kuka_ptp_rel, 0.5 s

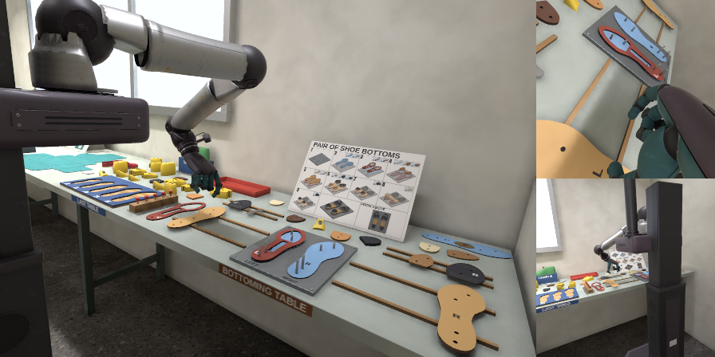R joints 15 92 60 98 78 -98 -7, 445 103 97, 0 -1 -100, 7 -100 1, 38, tips 15 10 114, 16 83 115, 6 43 74, -10 40 66, -22 39 60. Torso joints 851. Base. Camera -170 -615 378, 77 59 -23, 62 -78 7

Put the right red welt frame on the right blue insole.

PTP_REL {A1 -18.76, A2 1.89, A3 0.47, A4 -15.97, A5 8.19, A6 0.27, A7 1.72}
